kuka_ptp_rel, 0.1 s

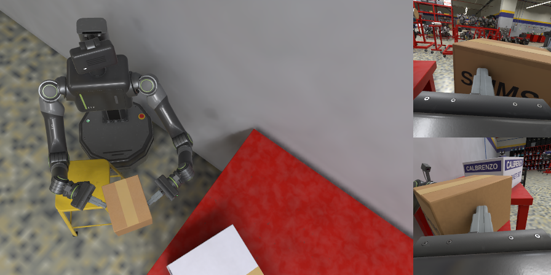R joints 54 8 90 63 -62 -27, 692 -7 995, 53 85 -1, 85 -53 0, 0. L joints 51 32 83 90 -60 144, 707 183 997, 56 -83 -2, -83 -56 1, 0. Torso joints 471. Camera 994 182 2407, -36 19 -91, 16 98 14

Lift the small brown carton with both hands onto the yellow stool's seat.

R: PTP_REL {A1 -2.77, A2 2.16, A3 2.84, A4 2.14, A5 -0.16, A6 -0.14}
R: GRIP(0.4)
L: PTP_REL {A1 -1.00, A2 -2.29, A3 1.16, A4 -0.53, A5 -0.67, A6 -0.57}
L: GRIP(0.4)
